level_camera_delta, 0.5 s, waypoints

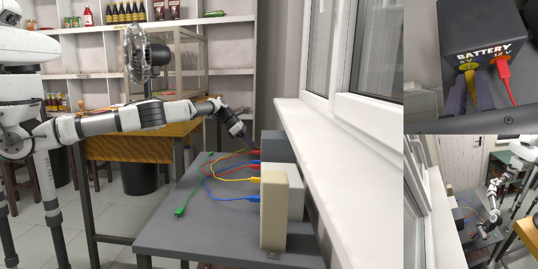R 209 302 1036, 66 74 -15, -21 -1 -98, 14. Base. Camera 1095, -1 23 97, 100 3 0

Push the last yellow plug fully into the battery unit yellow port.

R523499495500500500486 B499500500
